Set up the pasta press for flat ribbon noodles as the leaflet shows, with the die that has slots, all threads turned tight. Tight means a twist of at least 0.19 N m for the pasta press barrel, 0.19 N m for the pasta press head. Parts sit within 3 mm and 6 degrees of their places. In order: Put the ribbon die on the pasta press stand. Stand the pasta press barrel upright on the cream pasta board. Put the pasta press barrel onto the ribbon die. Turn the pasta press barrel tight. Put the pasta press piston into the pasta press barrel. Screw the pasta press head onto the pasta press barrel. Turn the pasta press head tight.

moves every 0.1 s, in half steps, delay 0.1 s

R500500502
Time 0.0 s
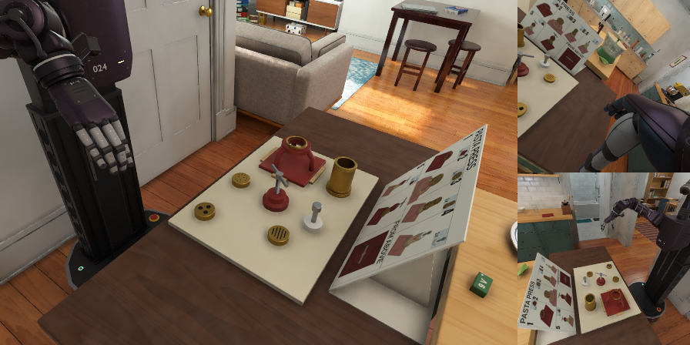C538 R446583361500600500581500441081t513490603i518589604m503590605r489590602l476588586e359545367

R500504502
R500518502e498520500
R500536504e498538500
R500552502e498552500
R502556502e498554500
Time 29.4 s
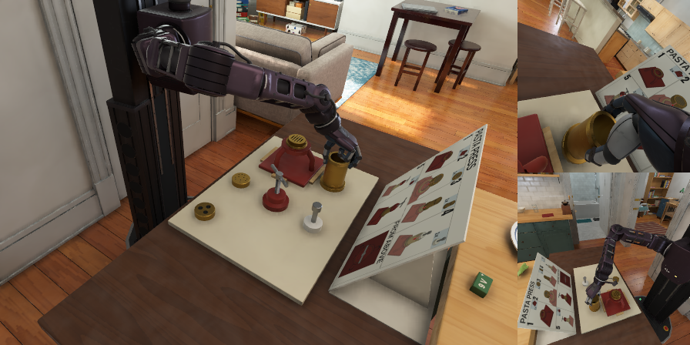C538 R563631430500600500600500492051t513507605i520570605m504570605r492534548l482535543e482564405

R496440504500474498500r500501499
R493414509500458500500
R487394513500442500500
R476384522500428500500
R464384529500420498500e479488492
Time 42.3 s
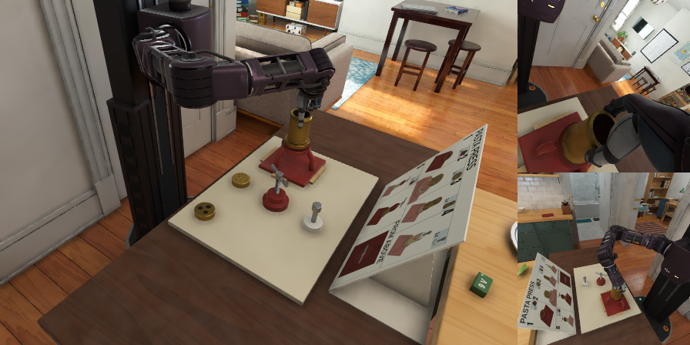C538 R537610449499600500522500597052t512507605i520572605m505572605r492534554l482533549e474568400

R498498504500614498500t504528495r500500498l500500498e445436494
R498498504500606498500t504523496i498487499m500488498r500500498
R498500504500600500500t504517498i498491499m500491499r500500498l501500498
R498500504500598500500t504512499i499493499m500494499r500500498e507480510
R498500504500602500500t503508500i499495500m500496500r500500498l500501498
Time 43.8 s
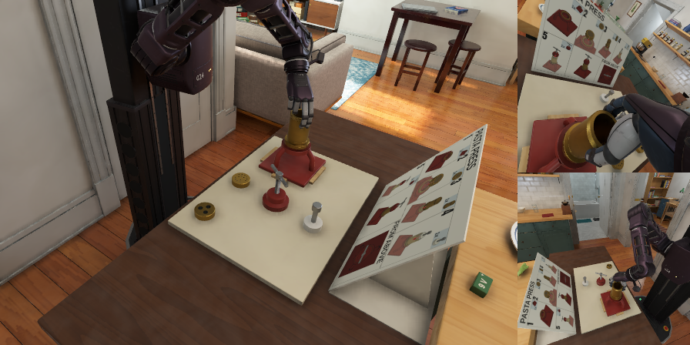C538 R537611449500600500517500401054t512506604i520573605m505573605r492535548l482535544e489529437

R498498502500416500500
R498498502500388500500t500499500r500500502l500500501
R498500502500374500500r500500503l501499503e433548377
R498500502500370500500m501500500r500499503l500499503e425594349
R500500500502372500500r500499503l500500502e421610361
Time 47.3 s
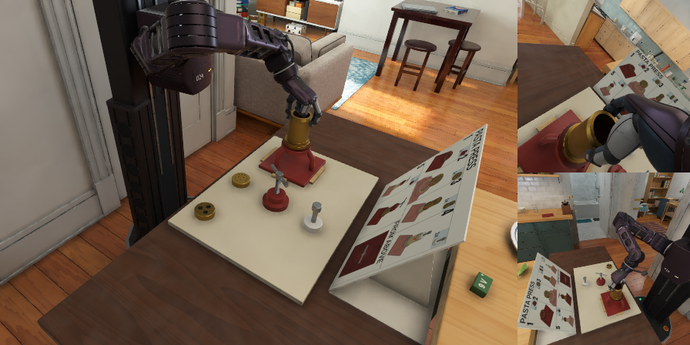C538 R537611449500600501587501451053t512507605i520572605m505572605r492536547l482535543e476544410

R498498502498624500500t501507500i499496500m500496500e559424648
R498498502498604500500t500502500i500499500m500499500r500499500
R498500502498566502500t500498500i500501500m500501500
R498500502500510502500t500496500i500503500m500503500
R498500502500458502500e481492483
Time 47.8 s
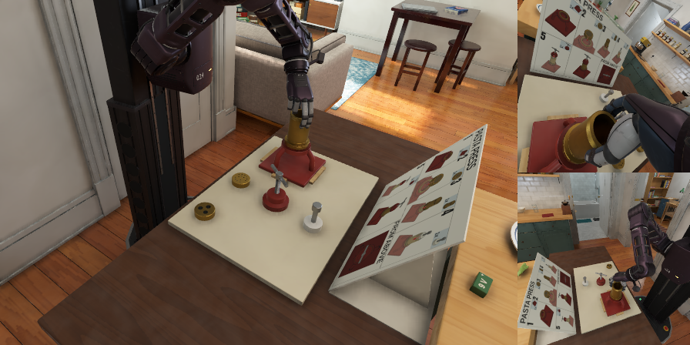C538 R537611449501600500516500401055t512506605i520573605m505573605r492535547l482535543e489529438

R498498502500412500500
R498498502500386500500i500501500r500500503l500499501e441512412
R498500504500374500500i500501500r500499503l501498503e432558367
R498500502500372500500r500499506l500498504e427596351
R500500500500370500500e420602368
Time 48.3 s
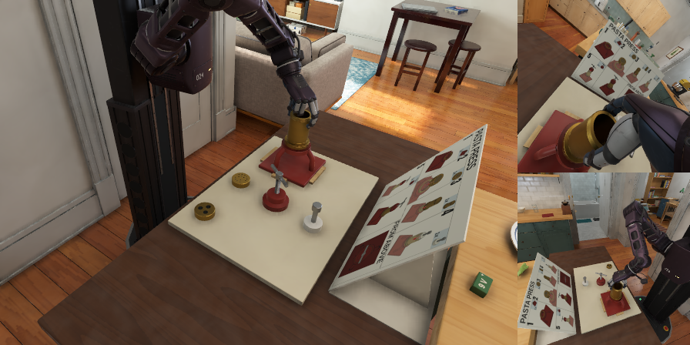C538 R537611450499600500575501433060t512503605i520575605m505575605r492535549l482534544e479531423

R500500498500374498500
R500498502502388498500r500500502l501500501
R500498504502400498500r500500502l501500501
R502498502502406498500l500500501e480554467
R502500502502406500500l500500502e497584466
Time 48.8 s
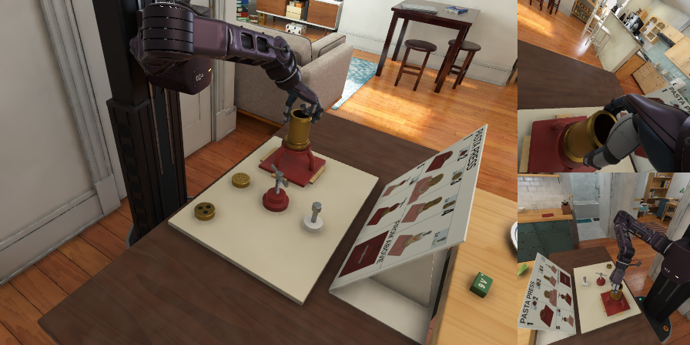C538 R537611449499600499597501526061t512503605i520576605m505576605r492534554l482533548e465548402

R502500500502404500500e516602473
R500500500500396500500
R500500500500384500500t500501500i500498500m500498500
R500498504500390500500t500504500i500495500m500495500
R500500506502410500500
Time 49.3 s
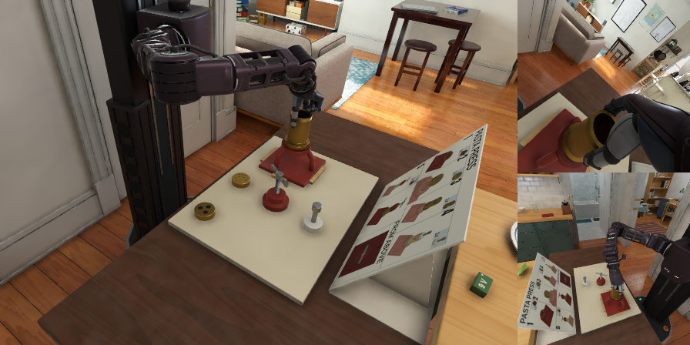C538 R537611449500600499546501589060t512503605i520575605m505575605r492534555l482533550e470566398

R498500504500462500500t500504500
R498500502500516500500t500502500i500499500m500499500e488492495
R498498500498570500500t500515499i499493500m500493499r500500499l500500499
R498500500498604500500t502528496i499487499m500487497r500500497l500500498
R498500502500614498500t504532494i498483498m500484496l501500498e439452485
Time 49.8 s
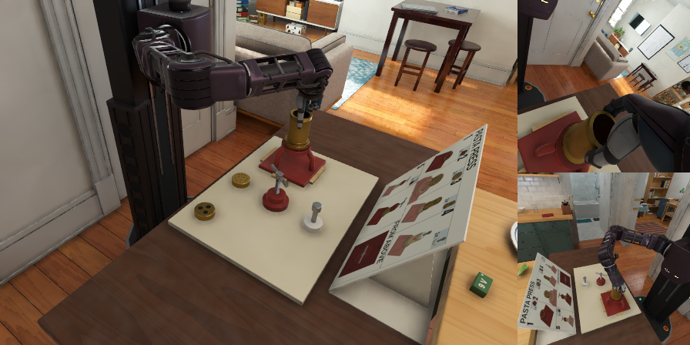C538 R537611449499600500528500596053t511506605i520572605m505572605r492534555l482533550e473568399

R498498502500610498500t503527496i498485499m500486497l501501498
R498498504500604498500t503519498i498490499m500490498r500500498l501501498
R498500504500602500500t503514499i499492500m500493499r500500498l500500498
R498500504500604498500t502510500i499494500m500494500r500500498l500500498e515478513
R498498504500610500500t502508500i499495500m500495500r500500498l500500498
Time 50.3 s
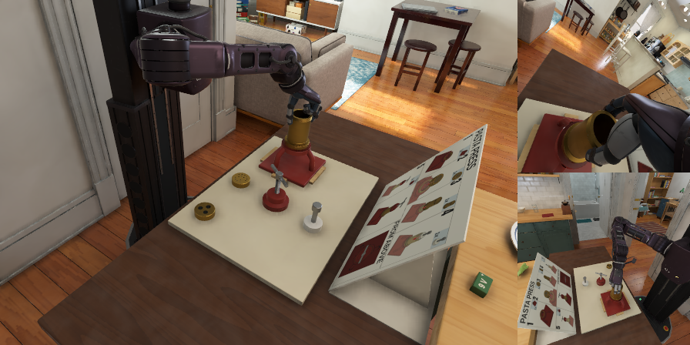C538 R537611449499600500593501538052t512507605i520572605m505571605r492534551l483534546e464557398

R500500504500620498500t502507500r500500498e561464542
R500500506500628500500t503512500i499492500m500492499r500500498l500501498e576414579
R500500506498628500500t503518498i499489499m500490498r500501498e579378620
R498500504496630500500t503520498i499489499m500489498e576368657
R498498502496630500500t503521497i499488499m500488498e567392668
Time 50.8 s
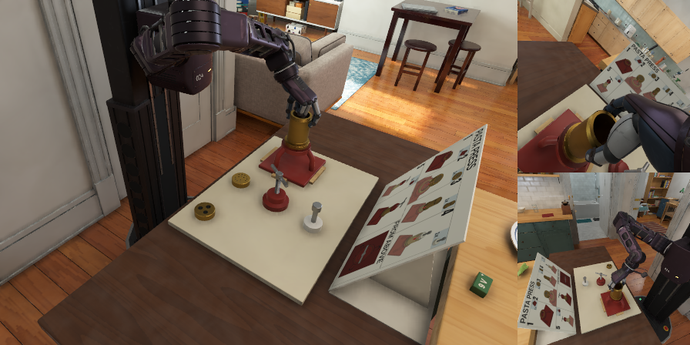C538 R537611449499600502583502444052t512507605i520572605m505572605r492534548l482534543e478542412

R498498502496618500500t502510499i499494500m500494499e555434642
R500498502498594498500t499499500i499500500m500501500r500499501
R500498502498560498500t499497500i500502500m500503500
R498498502498528500500t500497500i500503500
R498498502i500502500
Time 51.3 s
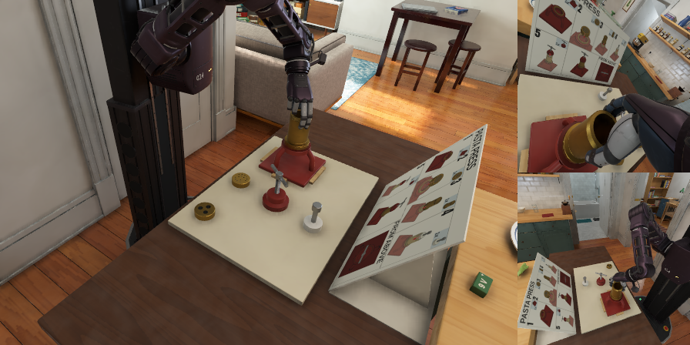C538 R537611449500600500512500401055t511505605i520573605m505573605r492534548l482534543e489528439

hold
R500500502500500500500i500501500m500501500r500500503l500499502
R500500502500494500500t501499500l500499504
R500500502500474500500r500499503
R498498502500446500500r500500502e474488478
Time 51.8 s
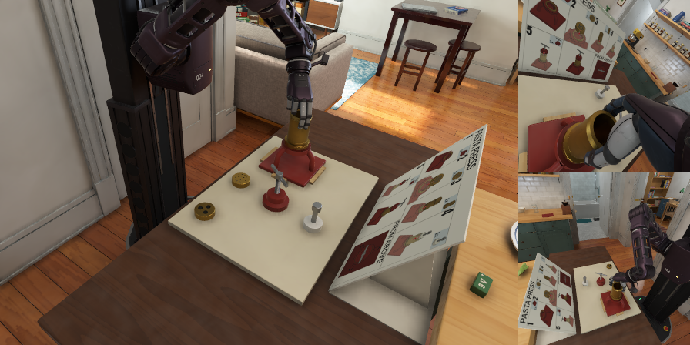C538 R537611449500600500511500401059t512504605i520575605m505575605r492534551l482533546e490529439

R498498500500414500500l500500501
R498498502500388500500r500500502l500500501e441510412
R498500504502374500500l500500501e432554367
R498500502502370500500r499500503l500499503e424596345
R500500500500372500500e422600365
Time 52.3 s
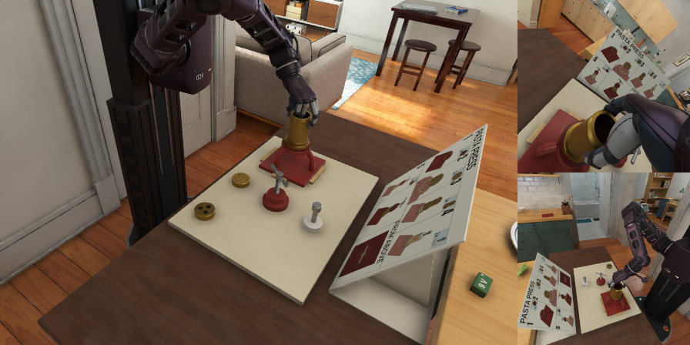C538 R537611450499600500580501440060t512503605i520576605m505575605r492533554l482533548e480531424

R500500498500374498500l500500501
R500498502500388498500
R500498504502398498500
R502498502502406500500e477560464
R502500500502406500500e495590462
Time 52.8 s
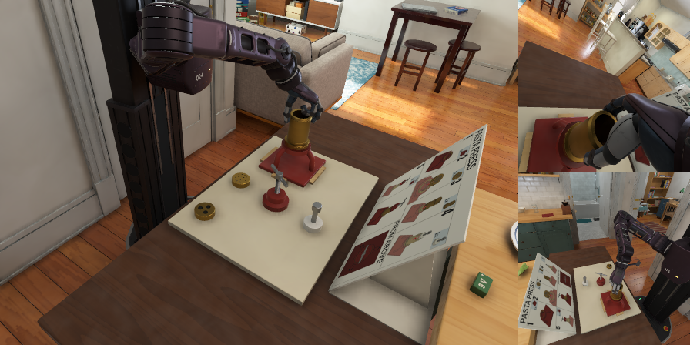C538 R537611449500600499595501532060t512503605i520576605m505575605r491533556l482533550e465548402

R500500500502404500500e512598471
R500500500502398500500
R500500502500384500500i500499500m501499500
R500500504500390500500t500504500i500495500m501495500
R500500506502408500500
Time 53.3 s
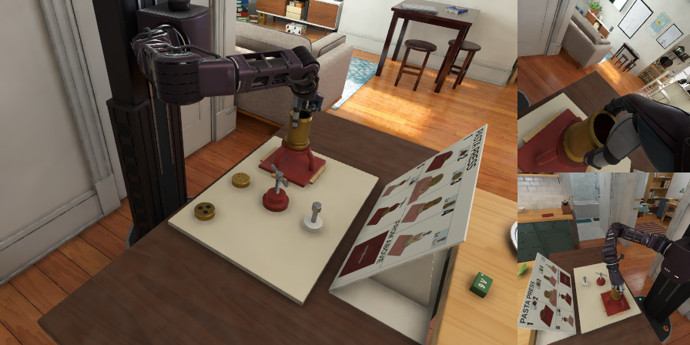C538 R537611449500600499538501593059t512503605i520575605m505575605r491533556l482533550e470566398

R500500504500456500500t500504500m500497500
R498498502500510498500t500507500i500497500m500497500r500500499e492494497
R496500500498564500500t501521498i499491500m500492499r500500498l501500498
R496500500498602500500t502532494i499485499m499486497r500500497
R498500502500616500500t503530495e439450485
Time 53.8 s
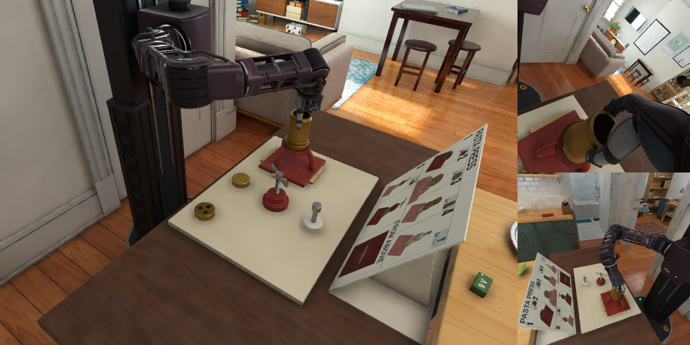C538 R537611449500600500535500594052t511507605i520572605m506572605r491533554l482533549e473568399

R498498504500612498500t504526496i498484499m500485497r500500498l501500498
R498498504500602498500t503518498i498489499m500489498r500500498
R498500504500600500500t503514499i499491500m500491499r500500498l500500498
R498500504500600500500t503511499i499493499m500493499r500500498l500500498e513482511
R498500504500604498500t503509499m500494499r500500498
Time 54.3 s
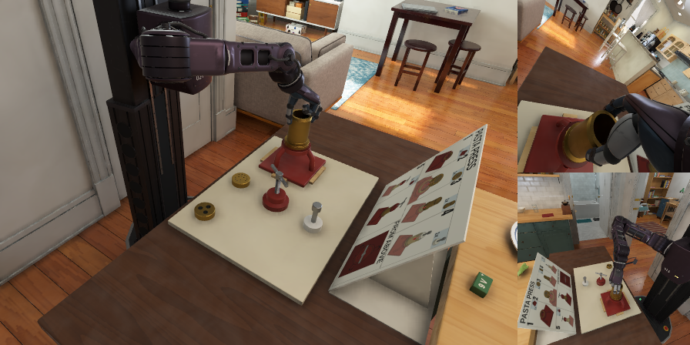C538 R537611449499600500595501532052t512507605i520572605m505572605r492533551l482533546e464556398

R500500504500616498500r500500498l500501498e555468536
R500498506500626500500t502509500i499493500r500501498e575426571
R500498506498628500500i499494500e580388610
R498500504496630500500t502509500m500495500r500501499l500501499e577370649
R498498502496632500500t503511500i499493500m501494500r500501499e569384669
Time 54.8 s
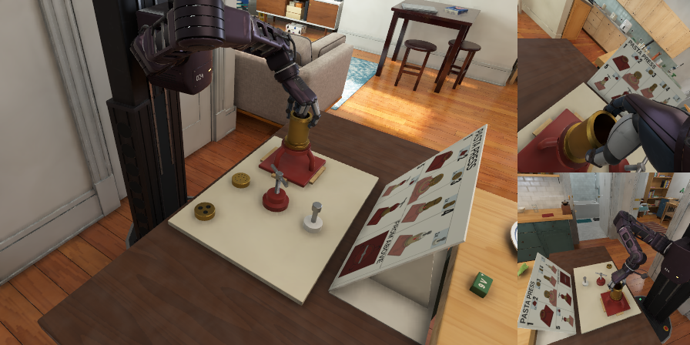C538 R537611449499600501579501439053t512506604i520572605m505572605r492534549l482534544e477544410

R498498502496622500500t502506500i500496500m500497500e557430640
R500498502498598498500t499500500i500499500m500499500r500500501l500499500
R500498502498556500500t499497500i500502500m500501500r500499501e526492550
R500498502498500500500t500496500i500503500m500503500
R498498502498448500500
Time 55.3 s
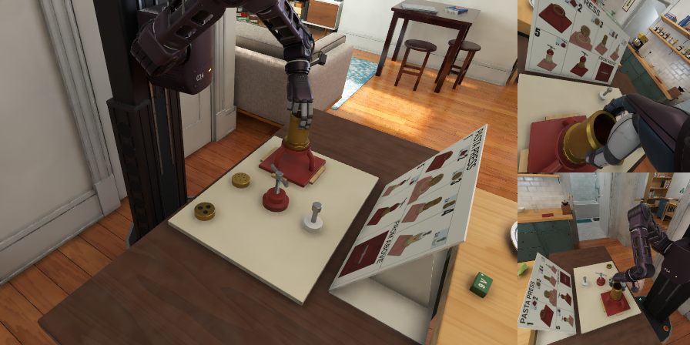C538 R537611449500600500515500401056t511504604i520573605m505573605r492534549l481534543e489529438

R498500502500406500500i500502500l500500501e452492445
R498500502502382500500t501500500r500500502l500500502e438522400
R498500502502370500500r500501504l501499502e429566359
R498500502502372500500l501499505e424604345
R500500498500372498500r500500503e420604374
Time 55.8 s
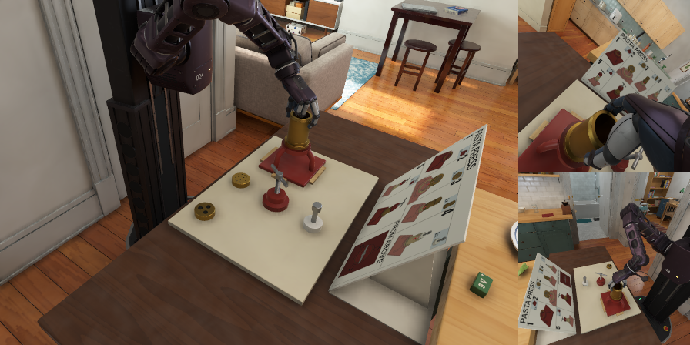C538 R537611450499600500584501446060t512503605i520576605m505576605r492534552l482533545e479532421

R500498500500376498500r500499502
R500498502500388498500r500500502
R500496504502398498500r500500502l500500501
R502498502502404498500e483568465
R504498500502404498500e501596466
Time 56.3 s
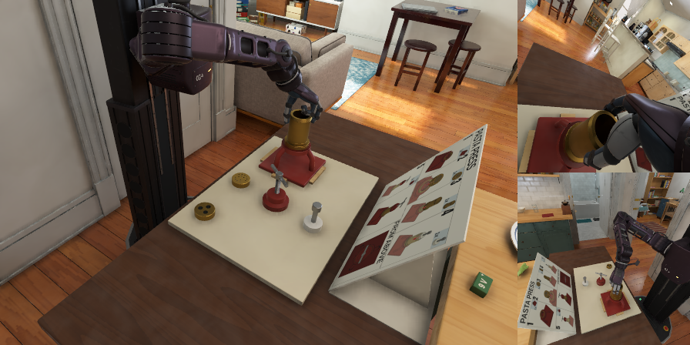C538 R537611449500600499593501537060t512503605i520576605m505576605r492534555l482533550e465549401

R500502498500404500500e520600476
R500502500500392502500
R500500504500384500500t500505500i500494500m500495500
R500498506502394500500
R500498504502420500500i500494500m500495500
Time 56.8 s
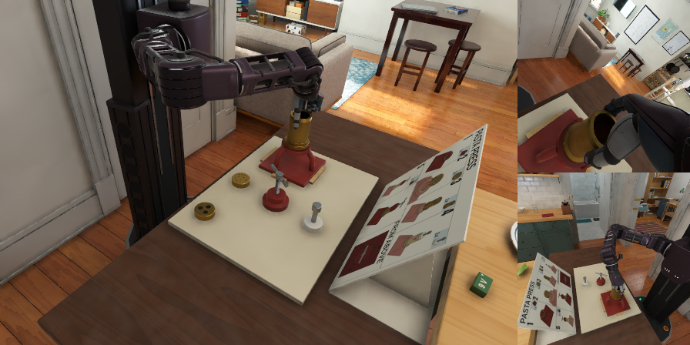C538 R537611449500600500531500595056t512505605i520573605m505573605r492534555l482533550e471568398

R498500502500454500500t500506500i500497500m500498499
R498500502t500519498i499491500m500492498r500500498l500500499
Rt501531494i499485499m500486497l501500498
Rt502534493i499483498m500485497r500500497
Rt502534492i498481497m500482496l501500498
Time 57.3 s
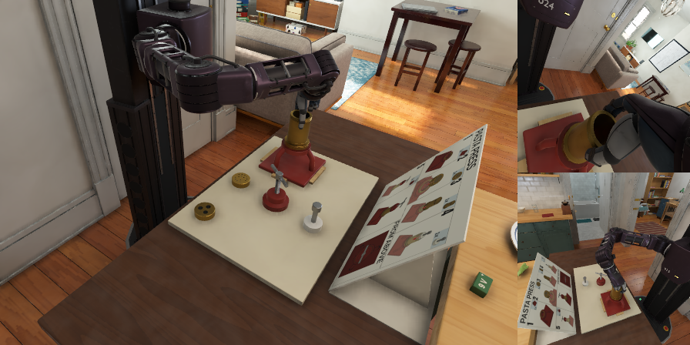C538 R537611449500600500504500600051t513508604i520571605m505571605r492534554l482533548e478571401

R498500504500512500500t502532493i498482498m500483497r500500498l500500498e488490495
R498500504500536500500t501529494i498484498m500485497r500500498l500500498
R500500502498568500500t501525496i499488499m501488498r500500498l500500498
R500500500498598500500t501520498i499490500m501491499r500500498
R500500502500614498500t501516498i499492499m500493499r500500498l500501498e434454481
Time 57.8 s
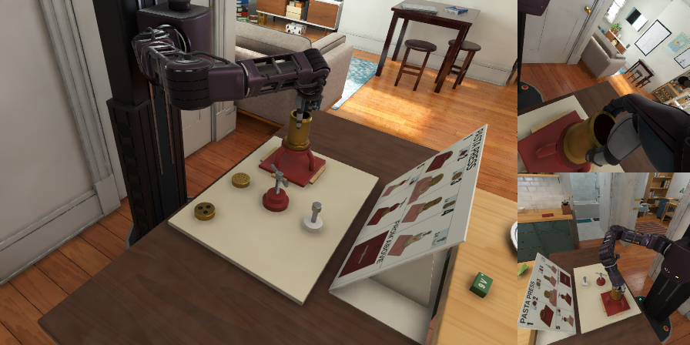C538 R537611449499600499533501594051t512507605i521570605m505571605r492533551l482533546e474569399

R498500502502612498500t501514499i498493500r500500498
R498500502500604498500t501513499m500493499r500501498
R500500502500602500500t502517499i498491500m500491499l500501499e491446513
R500500502500602500500t503524497i499487499m500488498
R500500502500608500500t504530494i498484498m500484497r499501499
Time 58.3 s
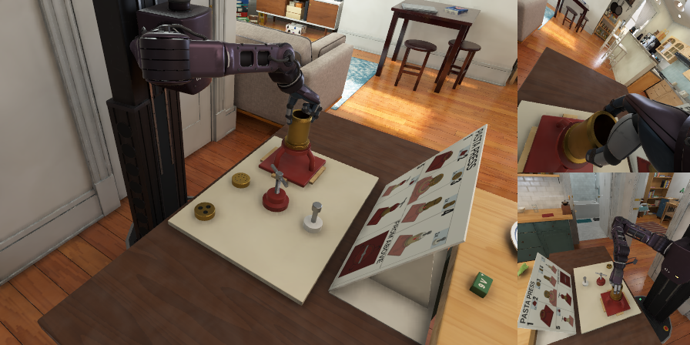C538 R537611449500600500595500533052t511507604i520571605m505572605r492534548l482534543e464557398

R500500502500618500500t504532493i498483497e557458544
R500500504500624500500t504531494i498483498e575436569
R500500504498628502500t504529494i498484498r500501499e582402606
R500500504498630502500t503525496i498486499m500487498e579382645
R498500502496630502500t504521497i498488499m500489498e569388667
